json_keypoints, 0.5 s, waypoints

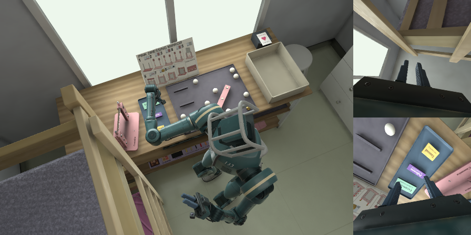R 205 -568 186, -2 2 -100, 83 56 -1, 60. L 395 89 567, 44 -57 69, 24 82 53, 20. Base. Camera 454 247 1800, -18 -37 -91, -84 54 -6
{"right": {"points": [207.6, -569.9, 306.3, 171.8, -590.5, 186.7, 238.4, -545.7, 186.0]}, "left": {"points": [341.9, 158.4, 484.6, 400.0, 105.9, 577.8, 390.3, 73.0, 556.5]}, "base": [0.0, 0.0, 0.000]}

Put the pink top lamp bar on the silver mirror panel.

{"right": {"points": [125.1, -571.9, 225.5, 84.7, -567.0, 105.7, 164.5, -575.5, 105.3]}, "left": {"points": [341.9, 158.3, 484.5, 400.0, 105.8, 577.6, 390.4, 72.9, 556.4]}}
